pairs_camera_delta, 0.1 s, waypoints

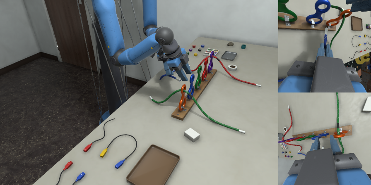R 219 -81 977, 52 66 54, -50 75 -44, 36. L 162 -103 1119, 17 98 -12, -73 4 -68, 8. Base. Camera 1442, -6 -82 -56

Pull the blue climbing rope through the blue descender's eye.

R: position x=+0 y=+0 z=+0 rotation rx=-0.2 ry=-0.5 rz=-0.5 | L: position x=+13 y=-8 z=-17 rotation rx=-5.7 ry=-11.0 rz=-1.1 grip=-8 | base forward=+0 left=+0 turn_left=+0.0
